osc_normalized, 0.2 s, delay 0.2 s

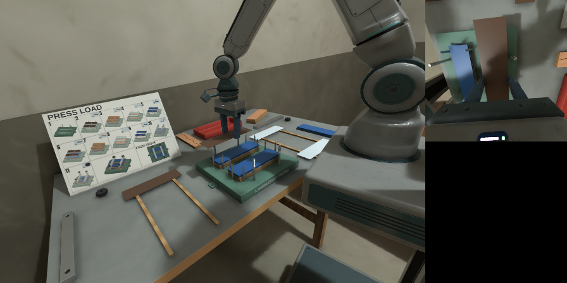R 460 99 134, -1 0 -100, 98 -21 -1, 54. Base. Camera 61 612 404, 63 -65 -42, -75 -66 -10

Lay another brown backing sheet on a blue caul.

[-0.005, -0.027, -0.053, 0.006, -0.002, -0.013, 0.12, 0.000, 0.000, 0.000]
